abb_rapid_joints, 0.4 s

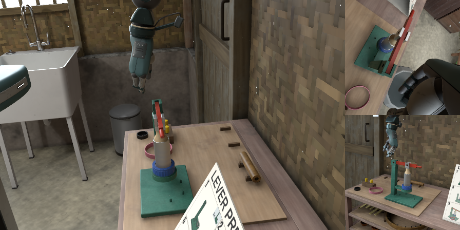R joints -9 31 95 66 103, 538 104 292, -13 57 -81, -18 -82 -55, 20, tips 15 22 124, 15 71 125, 6 43 74. Torso joints 750. Base. Camera 761 -727 584, -16 89 -42, 99 15 -7
MoveAbsJ [-8.8,31.2,94.8,66.4,103.0], vmax, fine, tool0;
g_MoveTo 19.8;
Set_thumb [15.2,22.5,124.1];
Set_index [15.5,71.0,125.1];
Set_middle [6.3,43.4,74.4];
Set_torso [749.8];
Set_base [0.0,0.0,0.0];

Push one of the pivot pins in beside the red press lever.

MoveAbsJ [-11.1,28.7,99.8,57.6,89.0], vmax, fine, tool0;
g_MoveTo 20.0;
Set_thumb [15.3,21.9,124.3];
Set_index [15.5,71.1,125.1];
Set_middle [6.3,43.5,74.6];
